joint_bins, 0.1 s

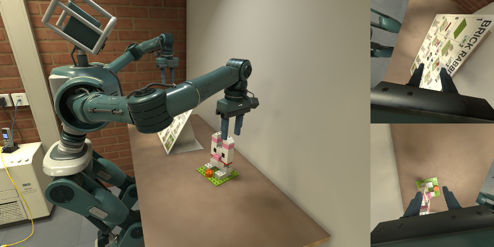R joints 108 59 -95 83 -81 101 -82, 493 -377 996, 0 1 -100, -96 -29 0, 51. L joints 120 41 -92 103 -63 102 -9, 406 162 1077, 0 0 -100, 96 28 0, 40. Torso joints 314. Base. Camera 163 -903 1287, 28 88 -39, 95 -31 0

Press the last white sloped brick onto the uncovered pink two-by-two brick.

129 132 129 128 127 130 125 128 128 128 128 128 128 128 128 94 128 128 128 128
